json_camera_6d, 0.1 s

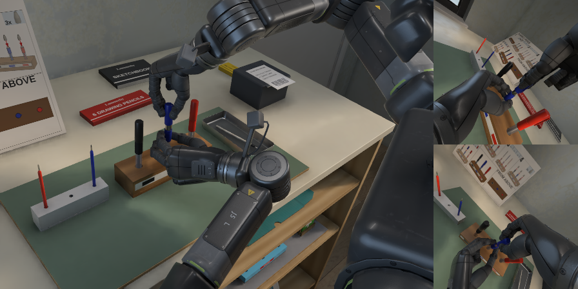R -90 -64 770, -12 79 60, -84 -40 36, 6, tips 16 35 124, 24 55 125, 6 58 125, -10 41 57, -22 41 52. L -95 -12 805, -49 -40 77, 87 -21 45, 9, tips 15 -34 124, 24 -57 125, 7 -59 125, -10 -42 56, -22 -42 50. Base. Camera 1376, 12 -79 -60
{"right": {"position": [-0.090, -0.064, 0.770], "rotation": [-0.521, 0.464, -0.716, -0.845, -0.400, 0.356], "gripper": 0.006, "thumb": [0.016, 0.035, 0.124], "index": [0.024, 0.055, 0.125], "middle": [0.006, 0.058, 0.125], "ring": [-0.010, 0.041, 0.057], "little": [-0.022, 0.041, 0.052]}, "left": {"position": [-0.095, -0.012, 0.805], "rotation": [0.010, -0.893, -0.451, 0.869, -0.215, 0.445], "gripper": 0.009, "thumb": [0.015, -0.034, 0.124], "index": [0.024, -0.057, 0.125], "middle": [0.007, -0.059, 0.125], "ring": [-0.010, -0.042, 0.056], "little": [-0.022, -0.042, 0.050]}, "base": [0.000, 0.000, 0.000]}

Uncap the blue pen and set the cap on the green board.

{"right": {"position": [-0.088, -0.085, 0.757], "rotation": [-0.477, 0.485, -0.733, -0.872, -0.368, 0.324], "gripper": 0.000, "thumb": [0.017, 0.048, 0.120], "index": [0.023, 0.050, 0.123], "middle": [0.005, 0.052, 0.122], "ring": [-0.010, 0.042, 0.056], "little": [-0.021, 0.041, 0.051]}, "left": {"position": [-0.095, -0.012, 0.805], "rotation": [0.011, -0.893, -0.451, 0.869, -0.215, 0.446], "gripper": 0.000, "thumb": [0.016, -0.051, 0.118], "index": [0.022, -0.048, 0.122], "middle": [0.006, -0.051, 0.121], "ring": [-0.010, -0.043, 0.056], "little": [-0.021, -0.042, 0.050]}, "base": [0.000, 0.000, 0.000]}
